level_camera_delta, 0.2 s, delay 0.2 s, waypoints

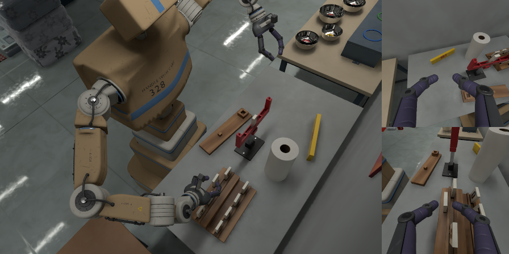R -17 926 363, 43 64 64, 83 0 -56, 27, tips 0 -22 146, 0 21 146. L 258 725 796, 43 71 -56, -79 0 -61, 28, tips 0 23 146, 0 -22 146. Base. Camera 1706, -8 83 55, 99 10 0

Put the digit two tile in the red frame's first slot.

R511527516500501500487t500508500i500493500 L500500500500500500501i500499499 B500499501
